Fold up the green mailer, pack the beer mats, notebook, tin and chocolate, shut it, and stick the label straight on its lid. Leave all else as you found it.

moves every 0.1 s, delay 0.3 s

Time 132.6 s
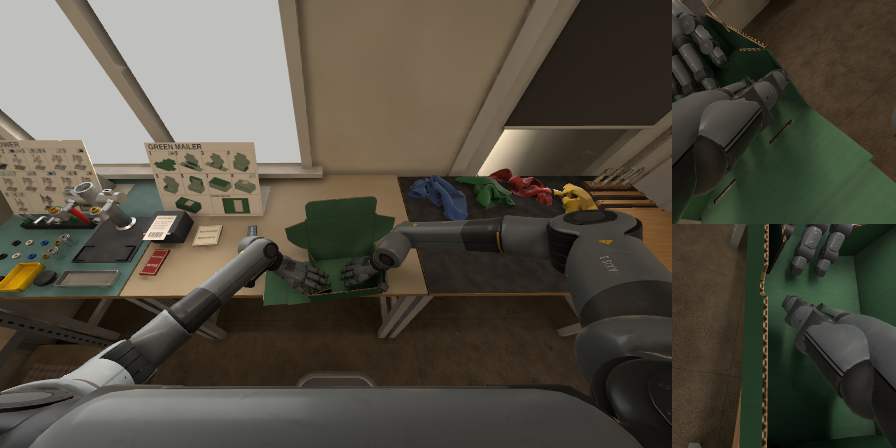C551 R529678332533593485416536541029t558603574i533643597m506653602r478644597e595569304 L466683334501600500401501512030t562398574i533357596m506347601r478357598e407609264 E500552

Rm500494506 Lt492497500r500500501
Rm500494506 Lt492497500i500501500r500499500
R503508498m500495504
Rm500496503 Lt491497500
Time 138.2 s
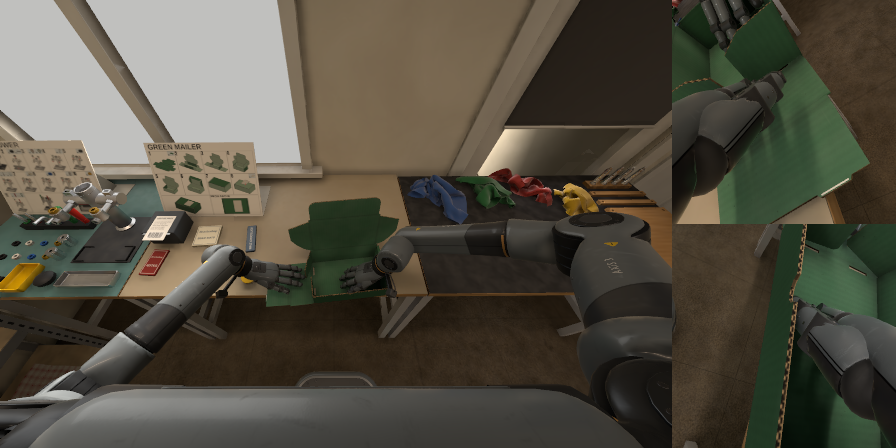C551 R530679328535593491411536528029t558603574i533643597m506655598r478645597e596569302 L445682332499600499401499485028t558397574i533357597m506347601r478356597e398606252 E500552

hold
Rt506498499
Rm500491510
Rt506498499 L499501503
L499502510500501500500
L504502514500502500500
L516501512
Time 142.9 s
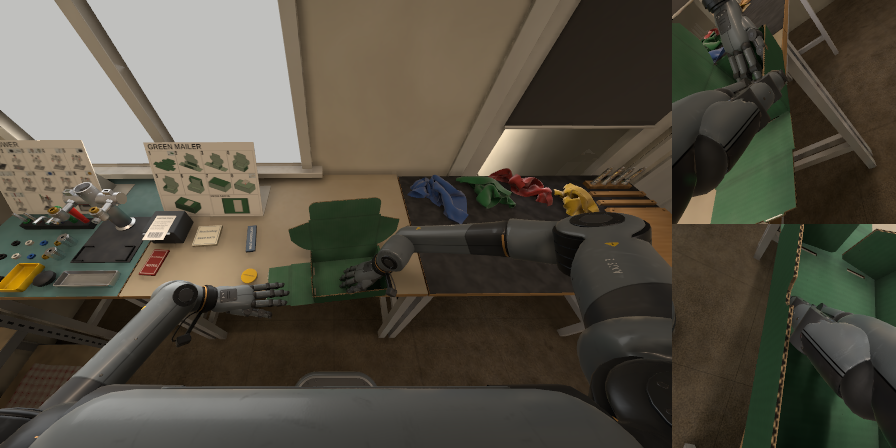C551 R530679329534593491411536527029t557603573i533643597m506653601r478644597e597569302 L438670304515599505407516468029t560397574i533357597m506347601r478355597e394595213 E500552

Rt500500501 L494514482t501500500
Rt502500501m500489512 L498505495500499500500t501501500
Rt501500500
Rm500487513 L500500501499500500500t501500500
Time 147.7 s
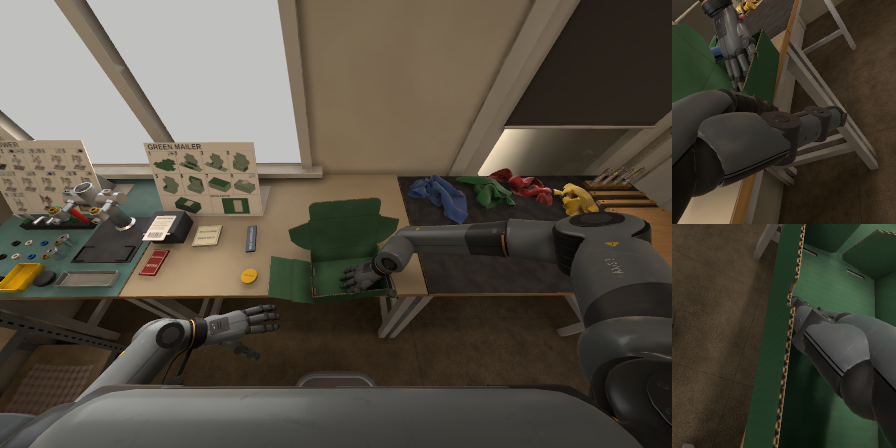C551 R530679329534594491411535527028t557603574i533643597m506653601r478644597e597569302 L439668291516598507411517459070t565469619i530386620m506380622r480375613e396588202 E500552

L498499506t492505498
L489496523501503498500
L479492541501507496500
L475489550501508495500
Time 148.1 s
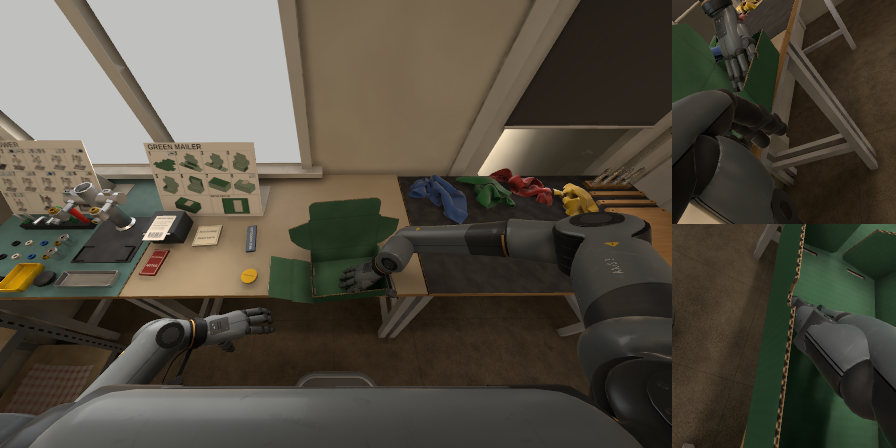C551 R530679329534594491411535528029t558603574i533644596m506653601r478644597e597569302 L439668292516598507411517459096t519512622i529394623m506393625r482393621e396588202 E500552

Rm500487512 L475488550502508495500
L477490547502508495500
L482496542501506495500
L491512528501503497500
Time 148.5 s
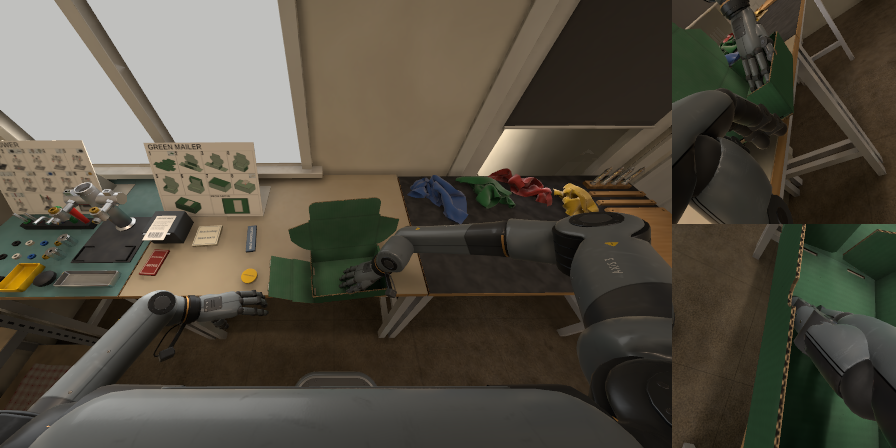C551 R530679328534594491411535527029t558603574i533644596m506653601r478644597e597569302 L431664308522597507408524468096t517513622i529394623m506393625r482393621e390594220 E500552

L499527515500501500500
Rm500487512 L503532509
L506528508500500500500
L512510507501500499500
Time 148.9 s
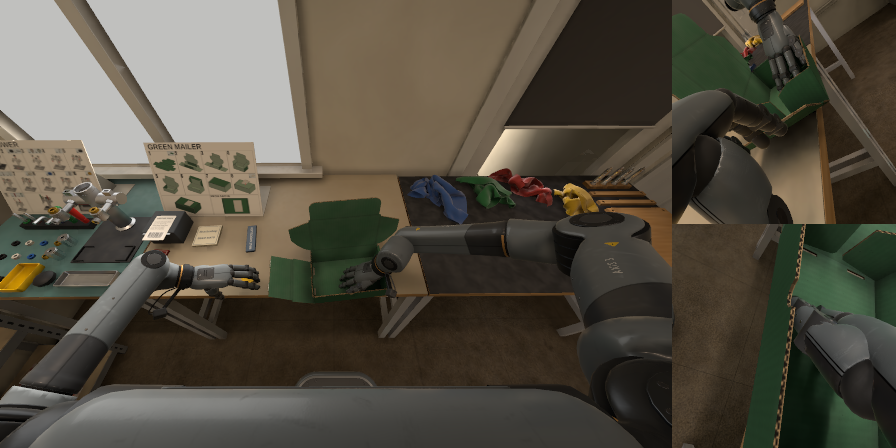C551 R530679328534594491410535527028t558603574i533644596m506652601r478644597e597569302 L425666323529596507408530476096t517513622i529394623m506393625r482393621e391599235 E500552

Rm499487513 L518493507501500498500
Rm499486513 L522485506501500497500
Rm499487513 L524483505501500497500
Rm499487512 L526483505501500496500
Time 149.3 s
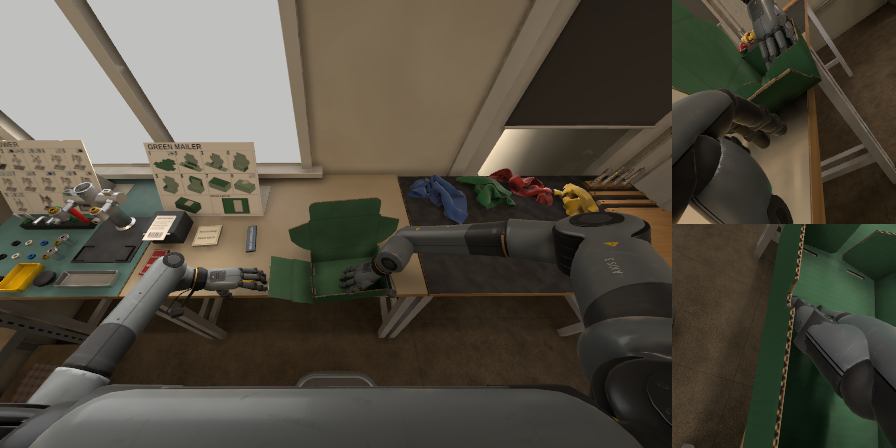C551 R530679328534594491410535527028t558603574i533644596m506652602r478644597e597569302 L429673326530595507408531476096t517513622i529394623m506393625r482393621e394603239 E500552

L528483505501500496500
Rm499488512 L529485505
Rm499487512 L529486504
L530486504500500501500
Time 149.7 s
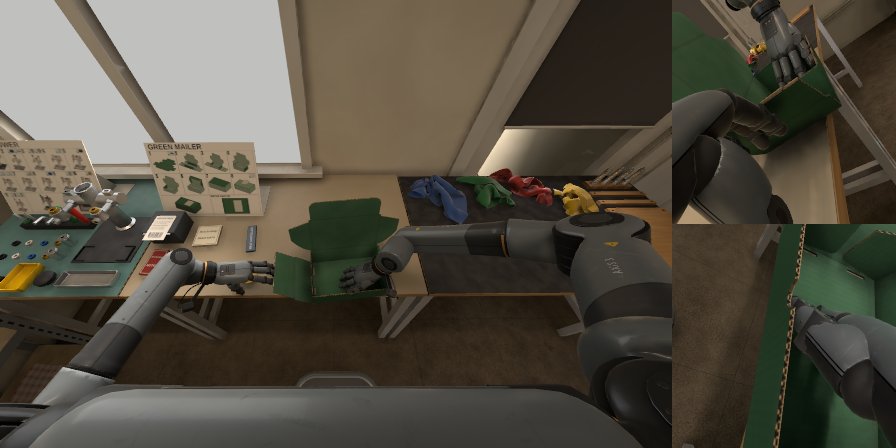C551 R529679329534594491411535527028t558603574i533644596m506652602r478644597e597569302 L442665329535593509410536477096t517513622i529394623m506393625r482393621e395604238 E500552

Rm499488512 L528488504
Rm499487513 L517493503
hold
Rm499488513
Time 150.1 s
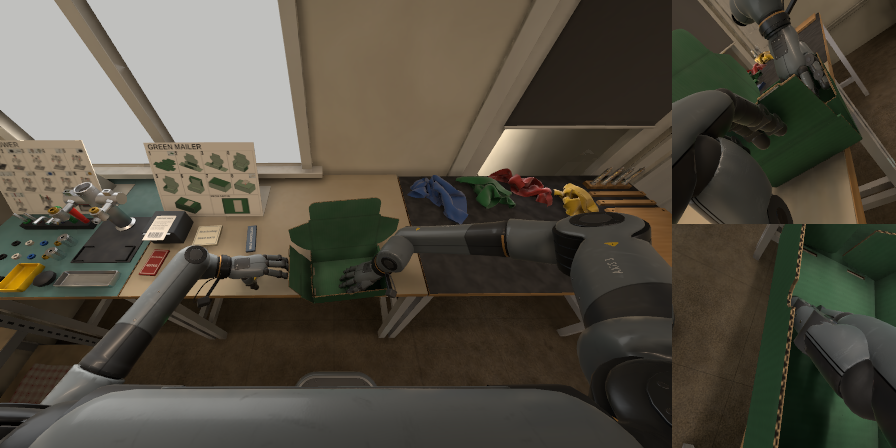C551 R529679329534594491411535527028t558603574i533644596m506652602r478644597e597569302 L453659330534593509409536477096t517513622i529394623m506393625r482393621e396605239 E500552

Lm500499499
Rm499489511
Rm499484515
L500501501499500500500
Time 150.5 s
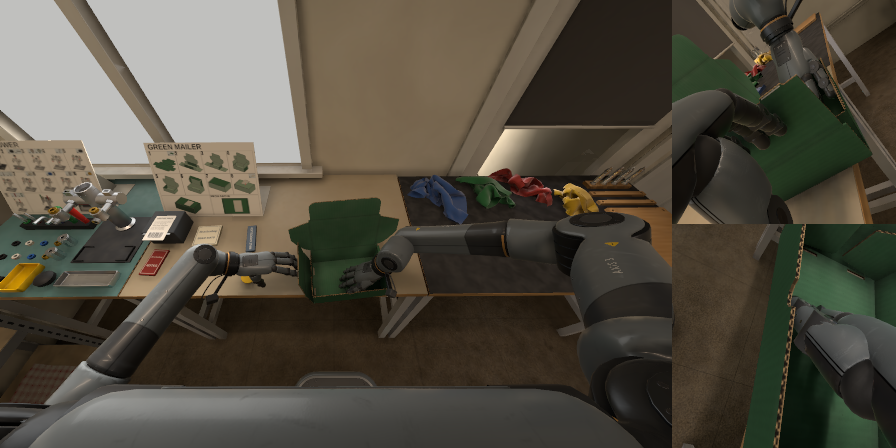C551 R530679329534594492411535527029t558603574i533644596m506653602r478644597e597569302 L456658330534593509409536477096t517513622i529394623m506393625r482393621e397605239 E500552

Rm499486513 L504500502t500488502i499509501m500506500r500505500
L512498504500500501500t500483502i499515501m500512500r501510500
L519496505t500490501i499514500m500513500r501512500
Rm499488510 L522496505499500501500t500495500i500505500m500506500r501511500
Rm499489510 L523495505499500503500t500497500i500502500m500505500r500505500
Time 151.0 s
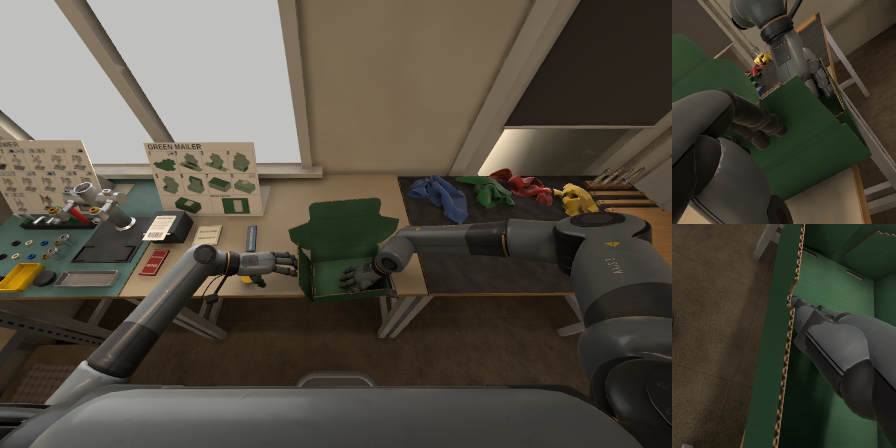C551 R529679329534594492410535527028t558603574i533644596m506652603r478644597e597569302 L457658330534594508410535476092t517507623i528400625m506397624r482396621e397605240 E500552

Rm499489510 L525494505499500505500t500494500i500503500m500501500r500504500
Rm499489510 L527495504498500508500t500489500i499507500m500502500
L529499504497500512500t499500500i500500501
R505509496m499488511 L527503504497500513500t500503500i500498500
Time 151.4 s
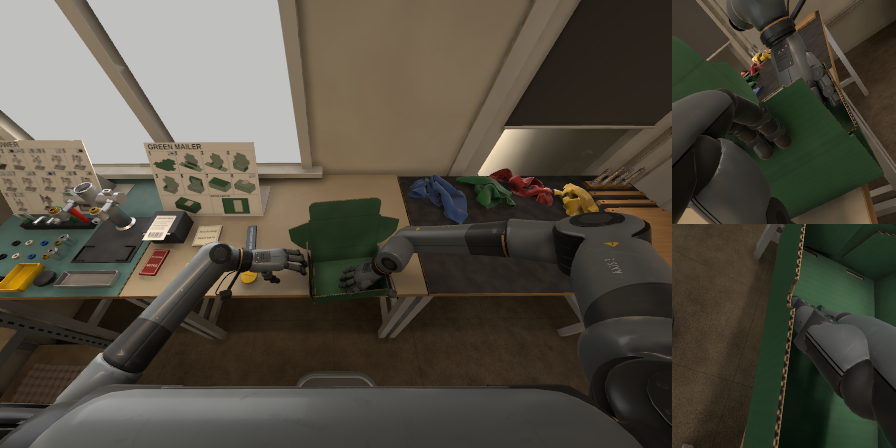C551 R529679329534594492410535527028t558603574i533644596m506652602r478644597e597569302 L466656332531595508408532476072t517497624i528410625m506409624r483408621e399607244 E500552

Rm499489511 L521507504497500512500i501494500m500499501
Rm499490511 L514508503498500509500i501492500
Rm499490511 L506506501499500505500t500501500i501492500
Rm499488513
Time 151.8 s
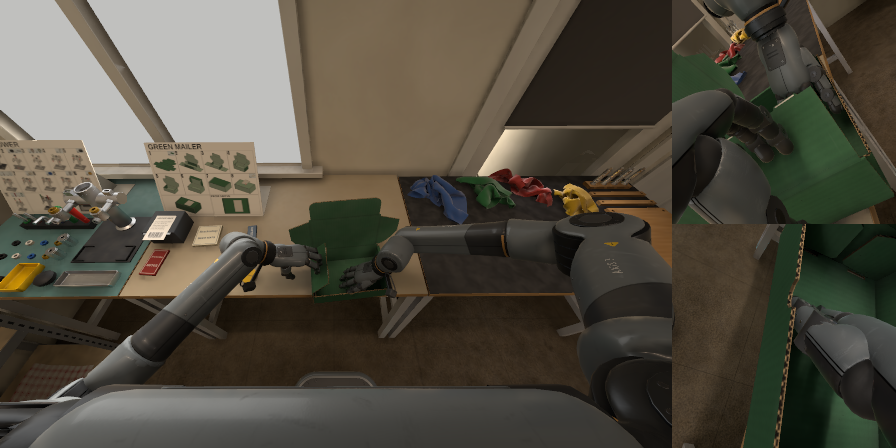C551 R530679329534593491411535527029t558603574i533644596m506653601r478644597e597569302 L477656333515599504404515475066t517495624i527416625m506410624r484410621e403609253 E500552

L500501501i500495499
L500501501
Rt501500500m499488511 L502506502499501502500i500498499
Rm499489511 L507516503498502507500
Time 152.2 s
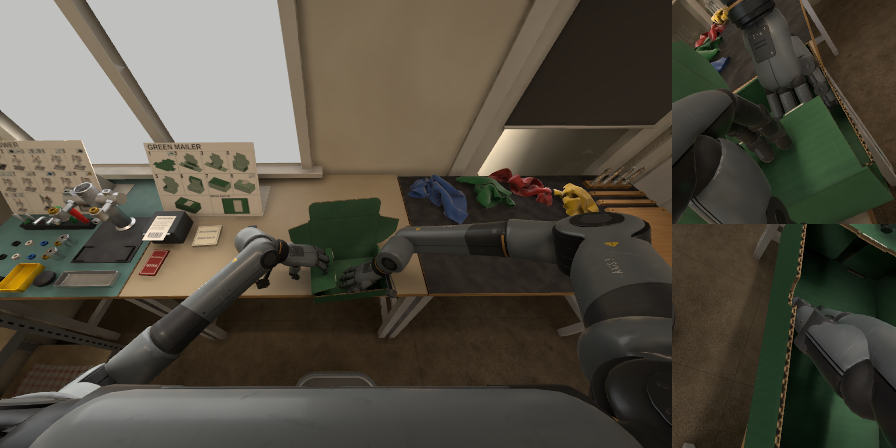C551 R530679329534594491411535527029t557603574i533644596m506654601r478644597e597569302 L479657333508600502404508475070t517496624i528409625m506410625r484410621e404609255 E500552

Rm499489511 L508522503498503508500
Rm499488511 L504523502i500502501m500499500
Rt501499500m499488512 L500518501i500503501
Rm499488512 L498511500499500501500m500499500
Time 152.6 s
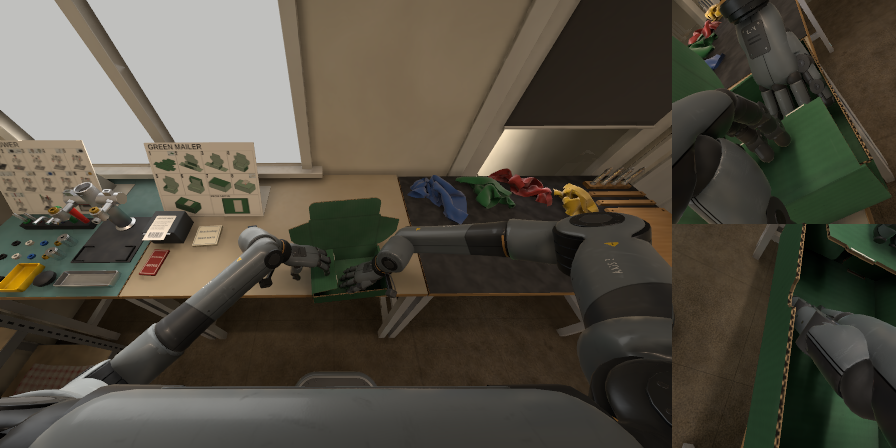C551 R530679329534594491411535527029t558604574i533644596m506653601r478644597e597569302 L481661334502600500403502477071t517496624i528407624m506411625r484410621e407610259 E500552

Rm499488512 L498505501
Rt501500500m499488512
Rt501500500m499488512
Rm499488512 Lm500501500
